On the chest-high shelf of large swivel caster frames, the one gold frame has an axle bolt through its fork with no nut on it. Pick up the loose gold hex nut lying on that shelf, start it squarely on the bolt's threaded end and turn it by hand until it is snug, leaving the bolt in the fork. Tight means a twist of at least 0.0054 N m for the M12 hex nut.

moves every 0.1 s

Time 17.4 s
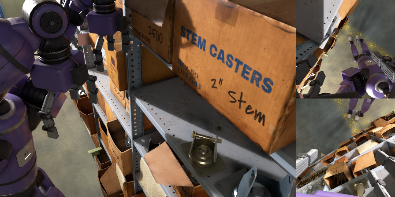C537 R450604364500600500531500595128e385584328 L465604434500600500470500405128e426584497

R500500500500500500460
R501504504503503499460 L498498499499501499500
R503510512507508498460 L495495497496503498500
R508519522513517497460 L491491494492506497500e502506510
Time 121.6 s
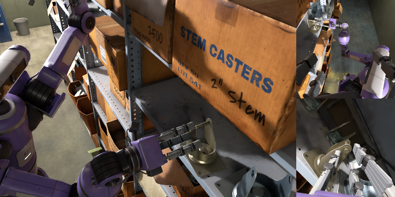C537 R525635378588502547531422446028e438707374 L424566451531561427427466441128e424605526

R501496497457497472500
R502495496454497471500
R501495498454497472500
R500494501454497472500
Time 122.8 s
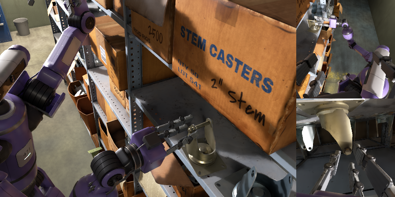C537 R524630379585500553450467580028e432704335 L424566451531561427427466441128e424605526

R501500502500503501500
R500499503500507500500
R499498503
hold
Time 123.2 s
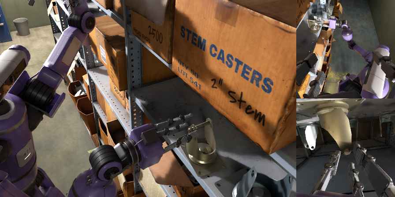C537 R524630380588500547455467583028e432704337 L424566451531561427427466441128e424605526

hold
hold
hold
hold
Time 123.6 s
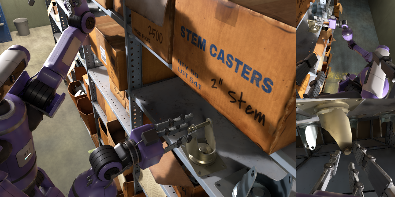C537 R525630380588500548455467583028e432704337 L424566451531561427427466441128e424605526

R500500500500501500484
hold
hold
hold
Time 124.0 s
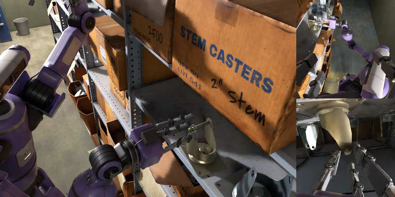C537 R525630380588500547456467583024e432704337 L424566451531561427427466441128e424605526

hold
hold
hold
hold
R500501499511499506495
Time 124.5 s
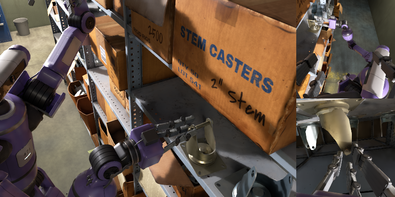C537 R525630380588500547456467583017e432704337 L424566451531561427427466441128e424605526

R502503497530500516500
R502505496543500522500
R502506496547501524500
R501506498547501524500
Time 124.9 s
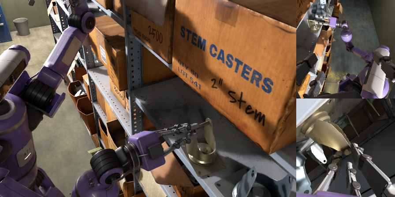C537 R525631378588499547473416548016e435708349 L424566451531561427427466441128e424605526

R501507499547502524500
R500507500547502524500
R499507501546503525500e505499547
R499506502546503526500
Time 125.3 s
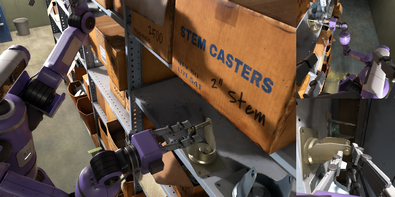C537 R526634378590498544505401486016e437710369 L424566451531561427427466441128e424605526

R498506503546503526500e504492536
R498504503539503522500e502494520
R499503502528502516500e502495509
R499502501522500513500e502497500
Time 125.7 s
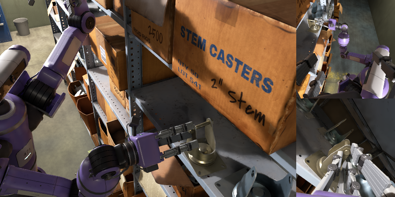C537 R525636379591504540533435431016e438708380 L424566451531561427427466441128e424605526

R499502501520500511500
R499502501519500511500e501495507
R499502502519500511500e501497501
R499502502515500508500e501500495
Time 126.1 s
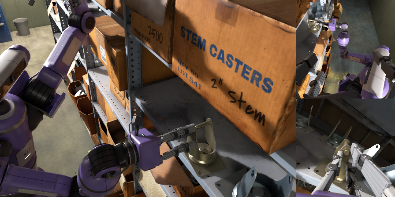C537 R524636380591506542542467415016e438706381 L424566451531561427427466441128e424605526

hold
R500501500501499501500
hold
hold
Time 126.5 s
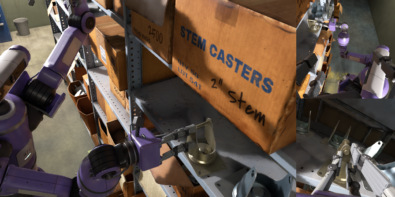C537 R524636380590507543543478413016e439706380 L424566451531561427427466441128e424605526

hold
R500501500500500501500
R500502500507500504500
R499502501514500508500
R499502502516500510500
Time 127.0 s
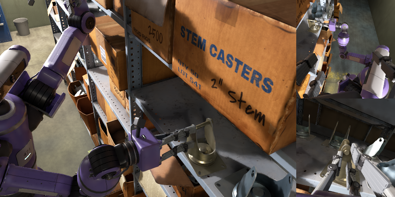C537 R524636380590507544544491411016e439705383 L424566451531561427427466441128e424605526

R499502502515500509500
R500502501509500506500
hold
R500502500500500501500
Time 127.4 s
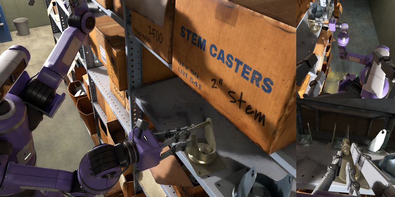C537 R524636381589508545544508411016e439703386 L424566451531561427427466441128e424605526

hold
R500502500499500500520
hold
hold
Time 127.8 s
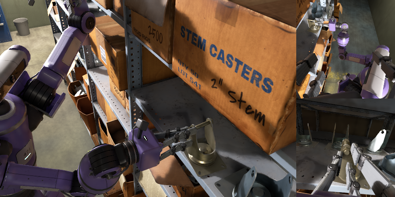C537 R524637381589508545544509411020e439703386 L424566451531561427427466441128e424605526

hold
hold
R500499500
hold
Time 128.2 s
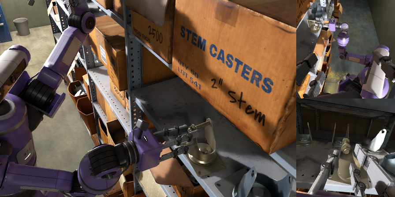C537 R524637381589508545544508411036e439703386 L424566451531561427427466441128e424605526

R497499498
R494498497
R487493496500499498500
R481485497500498494500
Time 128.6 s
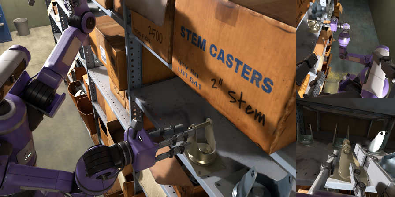C537 R521635380589507545545508411036e439703386 L424566451531561427427466441128e424605526

R479472505500496488500
R480460515500494483500
R478454522500493480500e500497503
R475454527499491478500e500502495
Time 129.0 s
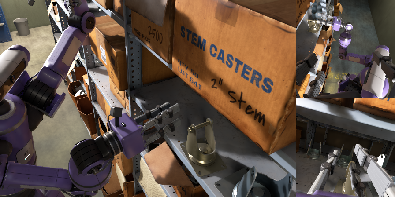C537 R509616387583483554553493416036e440702387 L424566451531561427427466441128e424605526

R471459530498489477500e499506486
R467465532496488478500e499506488
R462472534494487478500e500503490
R459480537492485479500e500505486
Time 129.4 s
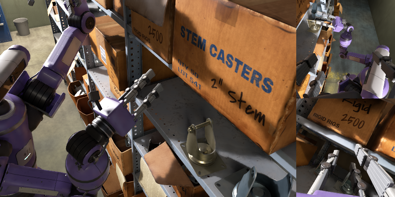C537 R494602402562463570562468428036e439704382 L424566451531561427427466441128e424605526

R457491539489485480500e500504488
R456500539485485481500e500501494
R459513538482486482500e500500494
R463524537478487483500e500500491
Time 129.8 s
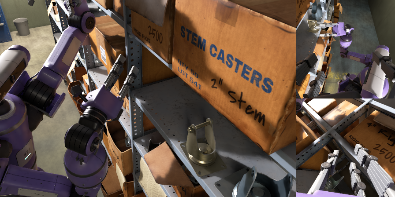C537 R475604419535469589561435454036e439705379 L424566451531561427427466441128e424605526

R472537533474491485500e500501486
R482546527472495487500e501501481
R497553518470500488500e501501476
R511556510469506489500
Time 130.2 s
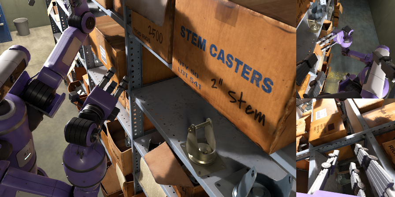C537 R470624429529503596546412489036e439706371 L424566451531561427427466441128e424605526

R525551500471512490500
R536545490474517491500
R543534480478522491500
R548524473483526491500
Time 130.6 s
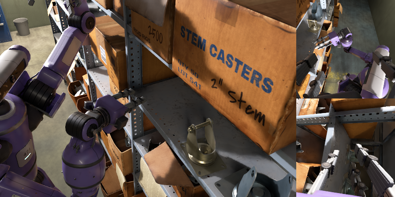C537 R486642424557530577534407512036e439704358 L424566451531561427427466441128e424605526

R549512467487529489500
R547501463491530488500
R543490458496531486500
R539483455499531485500
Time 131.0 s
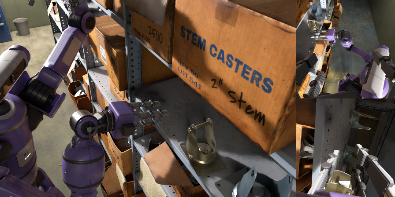C537 R504642410586525545523403511036e438703349 L424566451531561427427466441128e424605526

R533479455502530484500
R528478458505528483500
R527484470504520487500
R527490484503512492500
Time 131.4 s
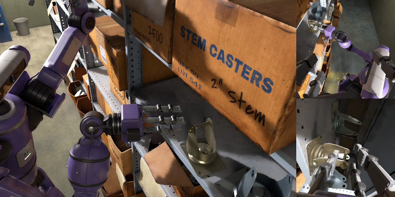C537 R519633392600503507502400501036e437705350 L424566451531561427427466441128e424605526

R526495492
R523498496
R515499494500499499500
R506500490500498499500e497500489
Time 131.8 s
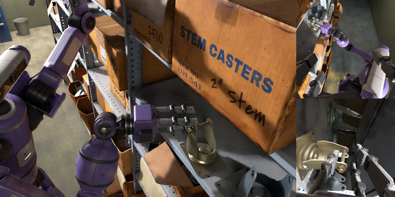C537 R527632389600500506500400500036e438703351 L424566451531561427427466441128e424605526

R500500485500496500500e494501483
R498500482500494500500e492502481
R500500482501493500500e492503480
R503501481500493500500
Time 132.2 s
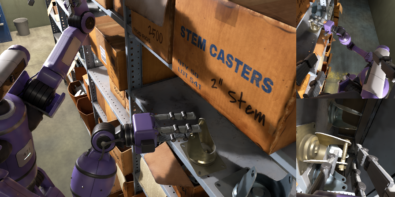C537 R527632382599500515500400500036e435704343 L424566451531561427427466441128e424605526

R506501482500493500500
R508500484500492500500
R511500485500492500500
R513500486500492500500
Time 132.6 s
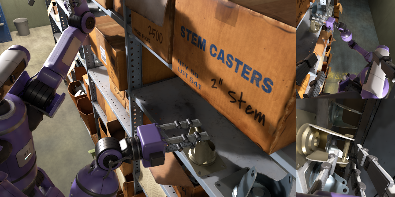C537 R531632375597500525500400500036e432703335 L424566451531561427427466441128e424605526

R515500491500491500500
R516500494500491500500
R514500497500493500500
R509500499500495500500
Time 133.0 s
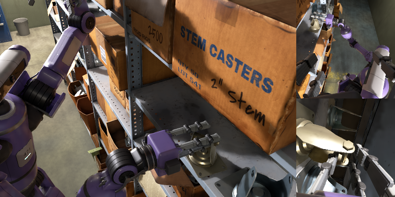C537 R538632373592500539500400500036e432699331 L424566451531561427427466441128e424605526

R499500500
R489500498
R477500494500500500500
R468500487
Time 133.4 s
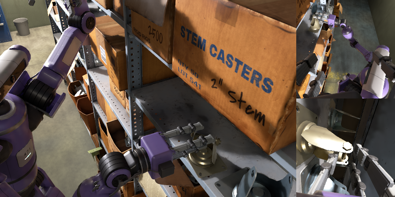C537 R531632371591500541500400500036e430701329 L424566451531561427427466441128e424605526

R462500482e480510478
R461501481
R468500485
R478500490
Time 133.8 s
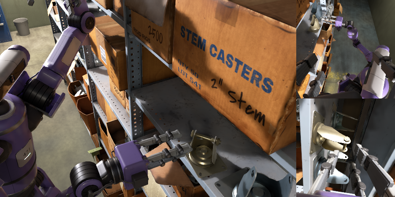C537 R515632364591500540500400500036e422705320 L424566451531561427427466441128e424605526

R489500495
hold
R500500500
hold
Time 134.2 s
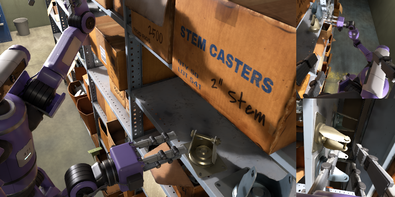C537 R513632363591500541500400500036e420706318 L424566451531561427427466441128e424605526

hold
hold
hold
hold
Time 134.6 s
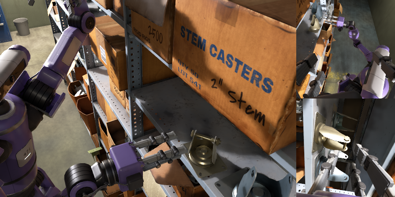C537 R513632363591500541500400500036e420706318 L424566451531561427427466441128e424605526

hold
hold
hold
hold
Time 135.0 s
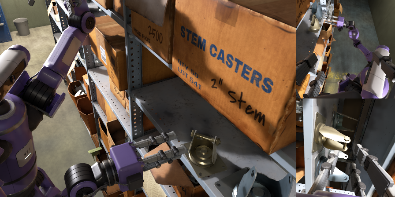C537 R513632363591500541500400500036e420706318 L424566451531561427427466441128e424605526

done
